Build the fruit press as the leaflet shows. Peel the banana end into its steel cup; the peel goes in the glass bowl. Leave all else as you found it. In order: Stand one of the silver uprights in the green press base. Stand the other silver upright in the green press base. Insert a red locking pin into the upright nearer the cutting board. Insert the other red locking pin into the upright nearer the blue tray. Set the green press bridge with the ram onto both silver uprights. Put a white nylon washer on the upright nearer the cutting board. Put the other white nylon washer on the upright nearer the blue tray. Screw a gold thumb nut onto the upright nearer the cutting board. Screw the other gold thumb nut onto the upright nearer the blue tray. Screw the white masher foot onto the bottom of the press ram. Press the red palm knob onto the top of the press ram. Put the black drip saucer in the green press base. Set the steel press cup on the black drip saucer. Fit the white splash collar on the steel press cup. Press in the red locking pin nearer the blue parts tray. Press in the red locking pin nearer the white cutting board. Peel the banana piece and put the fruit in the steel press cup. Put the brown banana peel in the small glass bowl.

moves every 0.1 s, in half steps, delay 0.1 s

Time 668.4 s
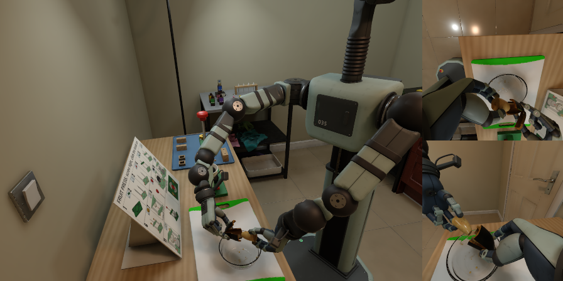C527 R501644384566570474460504409011t513523605i512555606m506538553r492536548e516578472 L520639372423532555464407504022t513478604i520443606m505443605r492466553e598549366

hold
hold
hold
hold
hold
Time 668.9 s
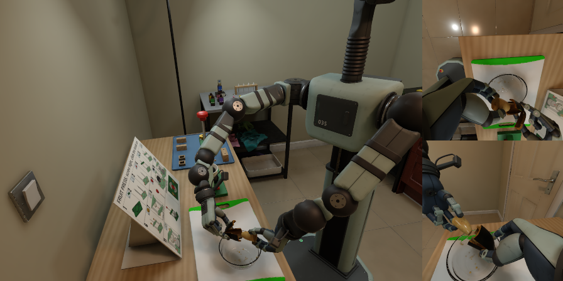C527 R501644384566570474460504409011t513523605i512555606m506538553r492536548e516578472 L520639372423532555464407504022t513478604i520443606m505443605r492466553e598549366

R501476522 L507484493481500503500
R498452542 L515472484461502504500
R501428559498502502500 L520468477444504508500e486430563
R510418564498504502500 L522478475436504508500
R514416567498508502500 L523486471434504508500
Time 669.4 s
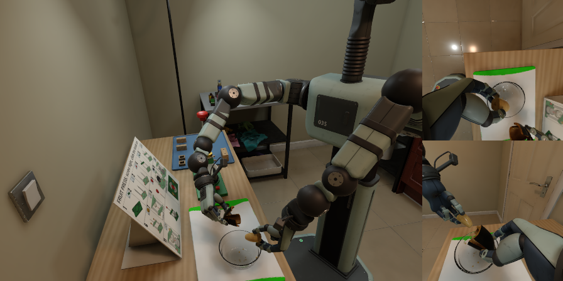C527 R501631393565571472458502409011t513523605i512555606m506538553r492536548e513563483 L523635367422546543469413537022t513478604i520443606m505443605r492466553e596536377

R518420569500508502500 L523494469432504508500
R523428574499508504500 L523498467432504508500
R524434581497510504500 L523500467434504508500
R525442587497510504500 L523500469434504508500e469512542
R526450593497510504500 L523500469434504510500e473524518
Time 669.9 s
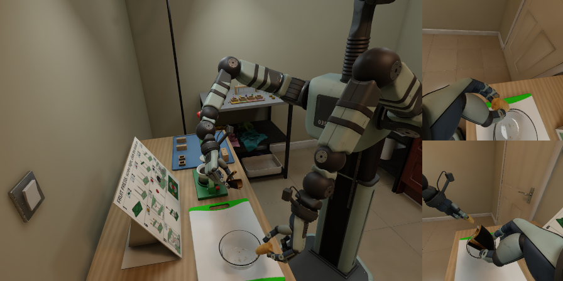C527 R506613413560572465450499413011t513523605i512555606m506538553r492536548e516541506 L529634358420559514476449582022t513478604i520443606m505443605r492466553e589531394

R530468596497512506500 L523500469434504510500e472540500
R532486598497512506500 L521500469436504508500e469554489
R531504600497512506500 L518500474444502508500e470562481
R530518596497512504500 L515500478454502507500e475562478
R528530579497510504500e524524581 L510500487473502504500e486542484
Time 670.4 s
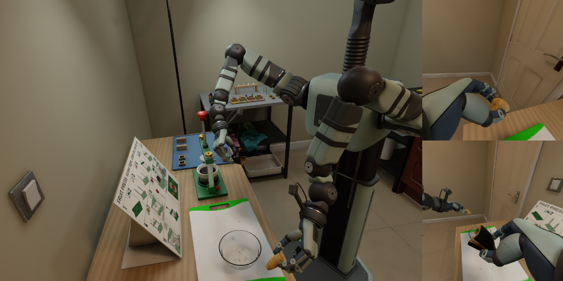C527 R512611439552574456441494420011t513523605i512555606m506538553r492536548e525537532 L533634351417554487482495598022t513478604i520444606m505443605r492466553e582544391

R521534560497506504500 L507498493490500502500
R513522532 L505498497
R506508511
hold
hold
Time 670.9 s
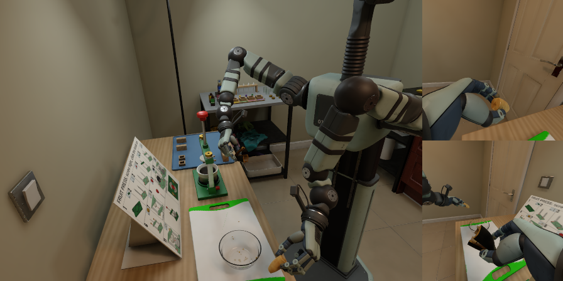C527 R514616447549574454439492422011t513523605i512555606m506538553r492536548e527541541 L534634350417553485482500598022t513478604i520444606m505443605r492466553e582546390

hold
hold
L504496501
hold
R504498499 L504498499
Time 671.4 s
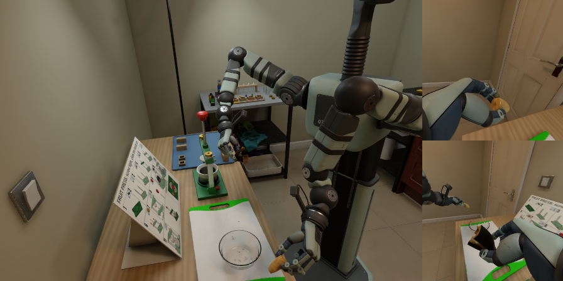C527 R514616447549574454439492421011t513523605i512555606m506538553r492536548e527541541 L534634350417553485482500598022t513478604i520444606m505443605r492466553e582546390

L504500499
hold
hold
hold
B499499498
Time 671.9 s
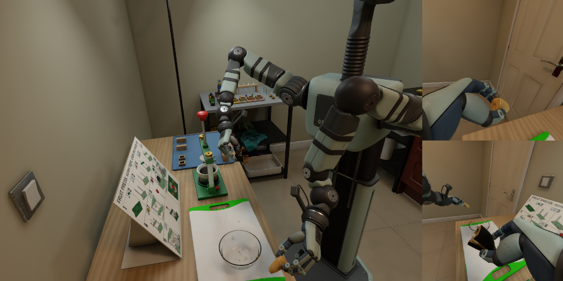C527 R515616447549574454439492421011t513523605i512555606m506538553r492536548e527541540 L534634350417553485482500598022t513478604i520444606m505443605r492466553e582546390

B492494488
B480484471
B467475453
B458469441
B454467437
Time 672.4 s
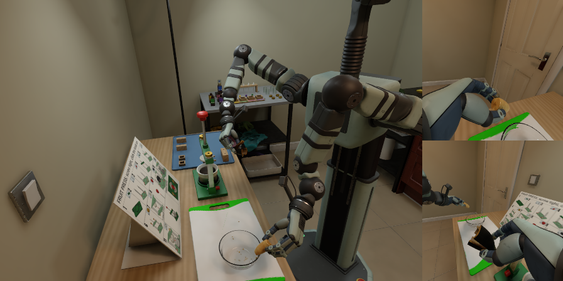C527 R517616474543574449430492429011t513523605i512555606m506538553r492536548e542541567 L525634375415553495494499600022t513478604i520444606m505443605r492466553e577545411

L505496507 B458469441
B467476453
B480485471
B492493487
B493491485
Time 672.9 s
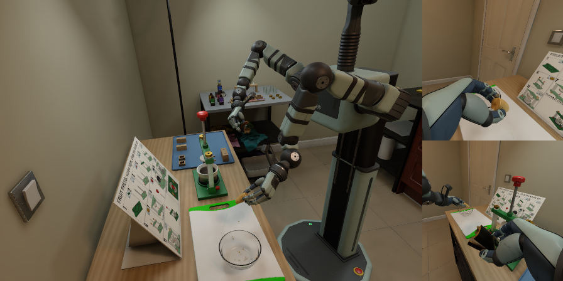C527 R526616509535574442420492440011t513523605i512555606m506538553r492536548e561540594 L519634410415553507508500600021t513478604i520444606m505443605r492466553e575546435

B485480469
B475467451
B468458439
B466456436
B469460443
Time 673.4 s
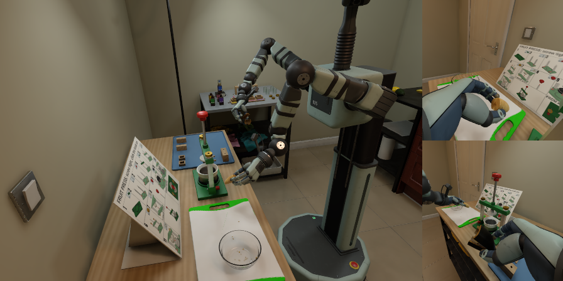C527 R535616549525573437411491455011t513523605i512555606m506538553r492536548e586541627 L512633452418553521525500597021t513478604i520444606m505443605r492466553e572545468

B476469455
B486483474
hold
hold
hold
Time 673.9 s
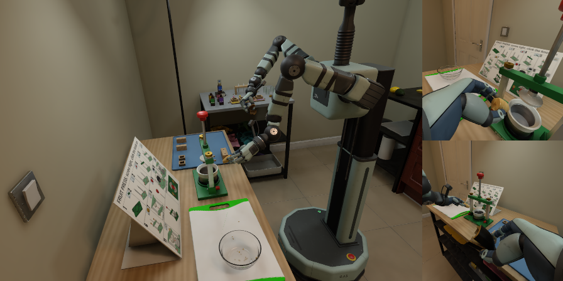C527 R542616566520574436408492463011t513523605i512555606m506538553r492536548e599540640 L511634472420553529533499594021t513478604i520444606m505443605r492466553e572546483

hold
hold
hold
hold
L501502494500500500500
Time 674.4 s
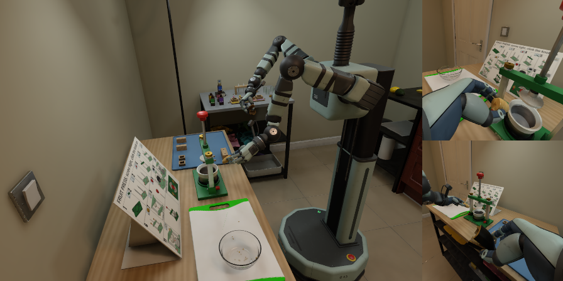C527 R542616567520574435408492463011t513523605i512555606m506538553r492536548e600541641 L511634473420553529534500594021t513478604i520444606m505443605r492466553e572546484

hold
hold
hold
hold
hold
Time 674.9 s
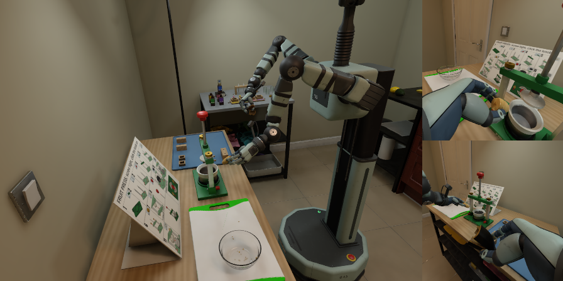C527 R542616566520574435408492463011t513523605i512555606m506538553r492536548e600541641 L511634473420553528534500594021t513478604i520444606m505443605r492466553e572546484

hold
hold
hold
hold
hold
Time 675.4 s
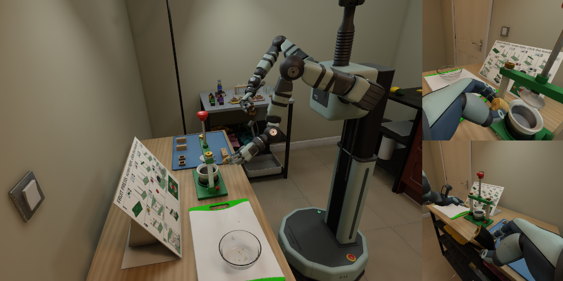C527 R542616566520574435408492463011t513523605i512555606m506538553r492536548e600541641 L511634472420553528533500594021t513478604i520444606m505443605r492466553e572546484

L493522495
L483542491
L487536492500498500500
hold
L502500498
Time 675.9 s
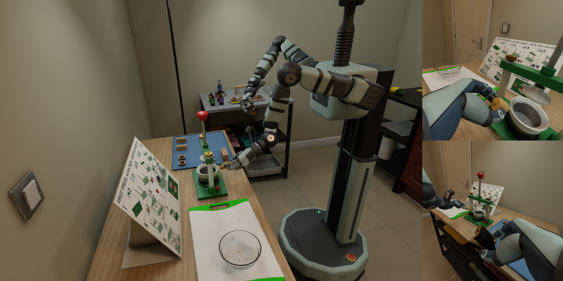C527 R542616566520574435408492463011t513523605i512555606m506538553r492536548e600541641 L508640471420553528533500595021t513478604i520444606m505443605r492466553e570552483

hold
hold
hold
hold
hold
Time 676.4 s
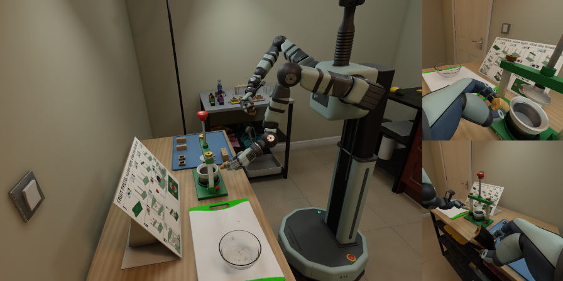C527 R542616566520574435408492463011t513523605i512555606m506538553r492536548e600541641 L508640471420553528533500595021t513478604i520444606m505443605r492466553e570552483

hold
hold
L502498498
hold
hold
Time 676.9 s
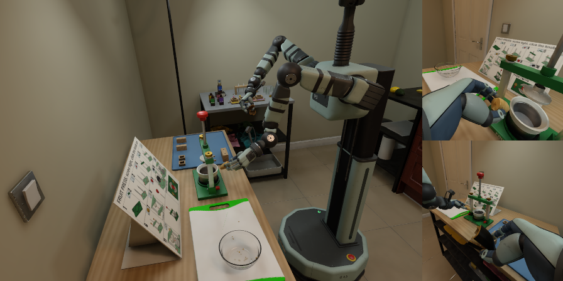C527 R542616566520574435408492463011t513523605i512555606m506538553r492536548e600541641 L508640471420553528533500595021t513478604i520444606m505443605r492466553e570552483

hold
hold
hold
hold
hold
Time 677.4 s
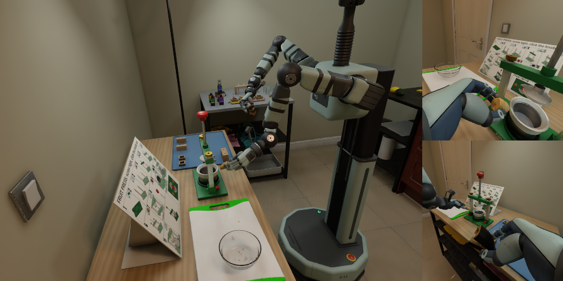C527 R542616566520574435408492463011t513523605i512555606m506538553r492536548e600541641 L508640471420553528533500595021t513478604i520444606m505443605r492466553e570552483

hold
L482502509500502498500
L465504519499504496500
L456506522497504495500
L459506520497502495500e496514499
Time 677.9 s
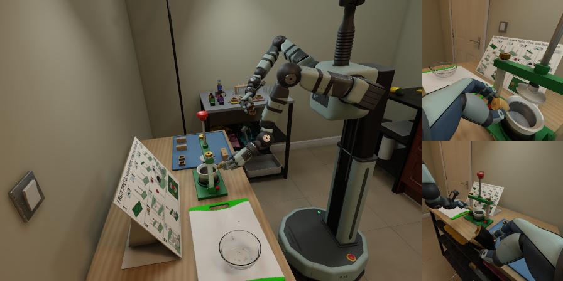C527 R542616566520574435408492463011t513523605i512555606m506538553r492536548e600541641 L501642475422556528534501594021t513478604i520444606m505443605r492466553e570553484

L463506519499502494500e494516489
L466508513499500492500e493518491
L470510510497500491500
L474510508496500489500
L478512509496500489500
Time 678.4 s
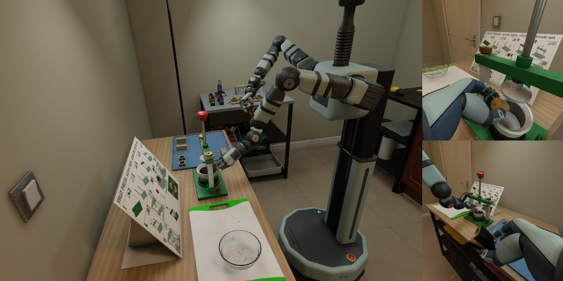C527 R542616566520574435408492463011t513523605i512555606m506538553r492536548e600541641 L493644478426562527535500594021t513478604i520444606m505443605r492466553e569556484

L481512507496500489500
L483512507494502485500
L487510506493502481500
L491510503491500476500
L493508503491500476500
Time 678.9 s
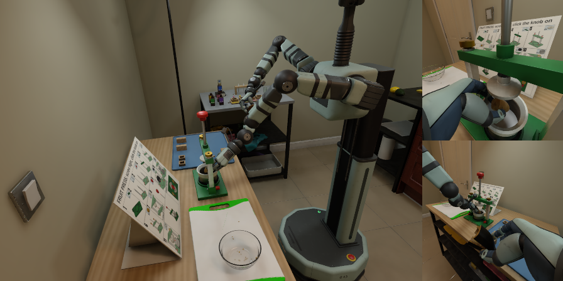C527 R542616566520574435408492463011t513523605i512555606m506538553r492536548e600541641 L488648480437574524535500594021t513478604i520444606m505443605r492466553e568559486

L496504501494500485500
hold
hold
hold
L502502498t500499500i500500499m500501500
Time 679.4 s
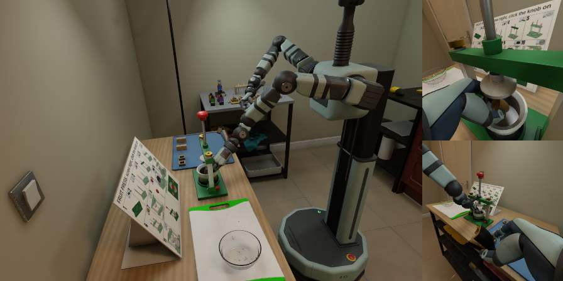C527 R542616566520574435408492463011t513523605i512555606m506538553r492536548e600541641 L487649480442578522535500594021t513478604i520444606m505443605r492466553e568560487

L500504498500498498500t500502500i500498499m500499500r500500501
L500504498t500504500i500496500m500496500r500500502
Lt500505500i500495500m500495500e497510495
Lr500500502
Li500498500r500500501
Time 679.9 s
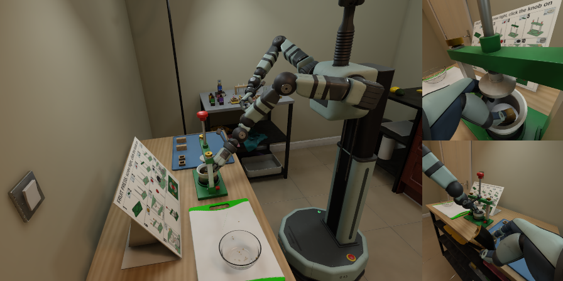C527 R542616566520574435408492463011t513523605i512555606m506538553r492536548e600541641 L487650480443579521534500594031t512482604i520439605m505438605r492466555e568561486

hold
hold
hold
L507494497501500504500
L509488495504500511500
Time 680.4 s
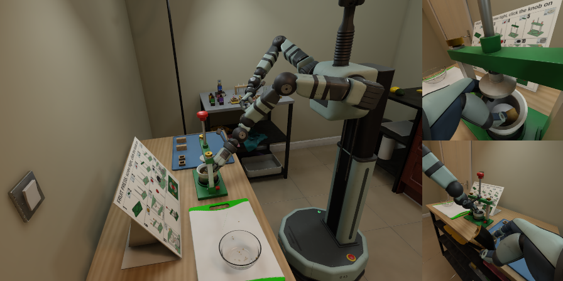C527 R542616566520574435408492463011t513523605i512555606m506538553r492536548e600541641 L488650480441578522534500594032t512483604i520438605m505438605r492466555e568561486

L513484492507500521500
L520482491510500528500
L528480488510500528500
L535478485509500524500
L543480480507500519500
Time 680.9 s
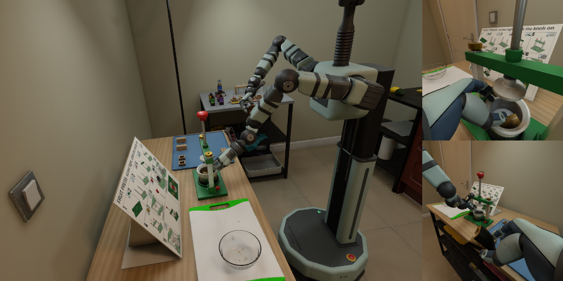C527 R542616566520574435408492463011t513523605i512555606m506538553r492536548e600541641 L492645478427563526534500594032t512483604i520438605m505438605r492466555e569557483

L552480478506500515500
L567482474504500513500
L576480469503504509500
L576466469490518500500
L567446472477532492500
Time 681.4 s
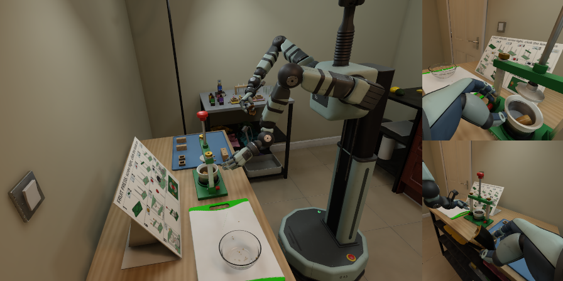C527 R542616566520574435408492463011t513523605i512555606m506538553r492536548e600541641 L509639472423556531539503592032t512483604i520438605m505438605r492466555e571549478

L556436476468542485500
L550432479467544481500e559400513
L545428483465546480500e565408512
L545426485465548480500e566418492
L545426487465550480500e569428474
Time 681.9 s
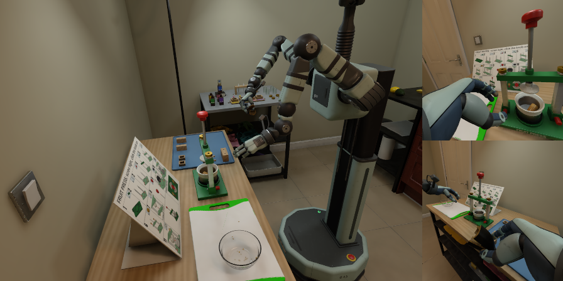C527 R542616566520574435408492463011t513523605i512555606m506538553r492536548e600541641 L522622467447577536572518567032t512483604i520438605m505438605r492466555e586524479

L545426487464552482500
L547428487464552482500
L547428487465550480500
L547428487463548480500
L545428487463548480500
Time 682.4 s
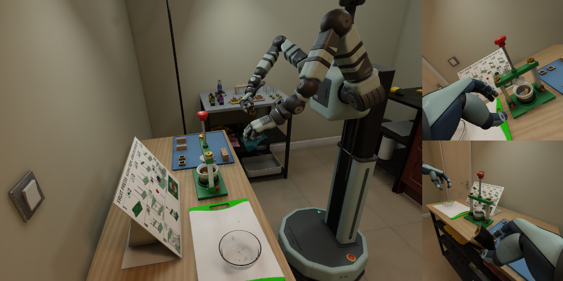C527 R542616566520574435408492463011t513523605i512555606m506538553r492536548e600541641 L535602463479595523597517519032t512483604i520438605m505438605r492466555e606508475

L542434488464546482500
L538444488470540483500
L526464492481524489500
hold
hold
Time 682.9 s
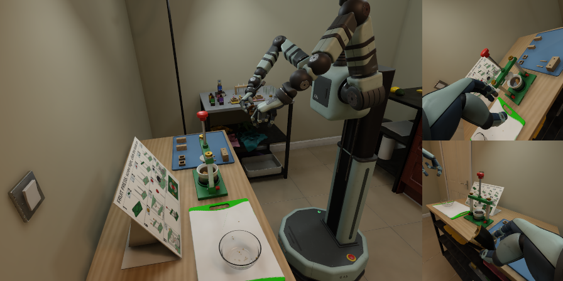C527 R542616566520574435408492463011t513523605i512555606m506538553r492536548e600541641 L542592461492599509599509493032t512483604i520438605m505438605r492466555e618504479

L502502498
hold
B502504508
B506511523
L501500494500502500500 B511519540
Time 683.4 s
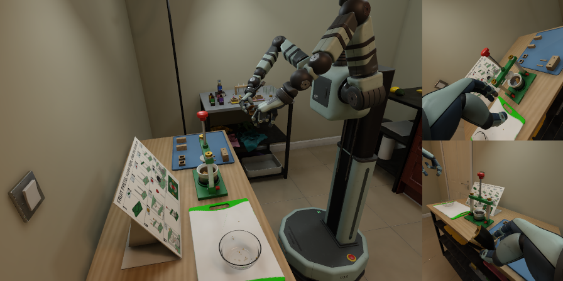C527 R541616563521573436409492460011t513523605i512555606m506538553r492536548e596541638 L543592458492599508600509496032t512483604i520438605m505438605r492466555e618504476

B515526554
B518532565
B519534569
B519534569
B516530562
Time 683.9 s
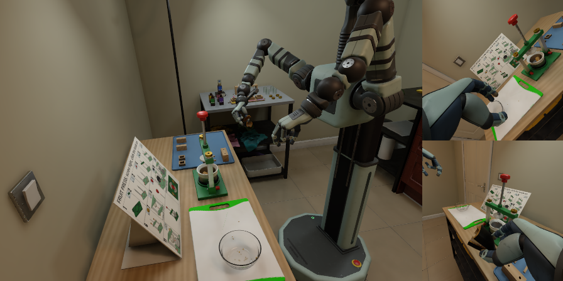C527 R530616518535574443420492441011t513523605i512555606m506538553r492536548e567541605 L555593415490599507598508518032t512483604i520438605m505438605r492466555e625504452

B513525551
B509517536
B505509519
B504504511
B508506518
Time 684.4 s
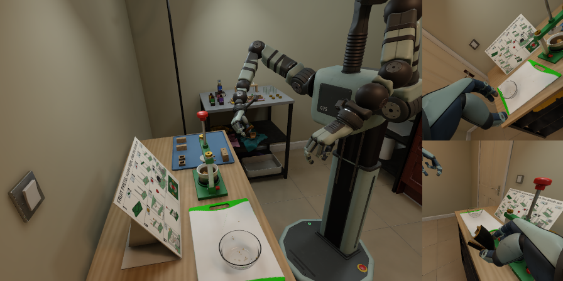C527 R529616495542574447427492432011t513523605i512555606m506538553r492536548e556541586 L567592397489599506595509529032t512483604i520438605m505438605r492466555e631504441

B516512535
B523518551
B528523563
B529525569
B529526570
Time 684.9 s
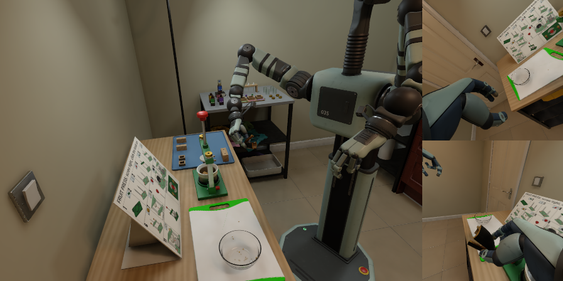C527 R526616455552574457443493418011t513523605i512555606m506538553r492536548e536541554 L584593366489599504587508549032t512483604i520438605m505438605r492466555e637504425

B527524564
B524520555
B517514541
B510508524
hold
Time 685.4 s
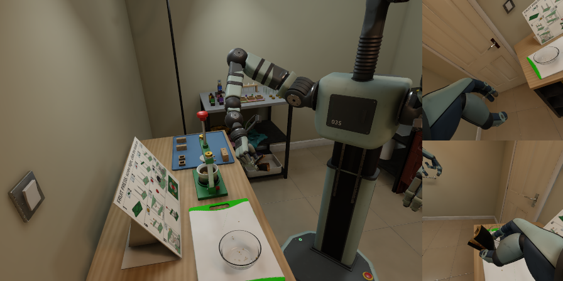C527 R531616427558574466456492410011t513523605i512555606m506538553r492536548e524541522 L601593348488599502579508561032t512483604i520438605m505438605r492466555e646504413

hold
hold
hold
hold
hold
